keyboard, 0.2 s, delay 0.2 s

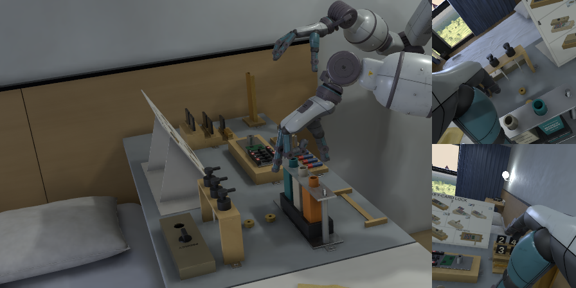R 240 464 1956, -39 84 -38, -92 -40 4, 119, tips 21 -14 152, 30 130 154, 6 130 154. L 158 563 1296, 0 100 0, 96 0 29, 79, tips 21 9 153, 21 -128 153, 8 -54 93. Camera 737, -4 36 93, 99 10 0

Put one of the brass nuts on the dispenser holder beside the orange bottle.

L> a30 r4 s2 q15 x26 thumb 0 -6 0 index 0 7 0
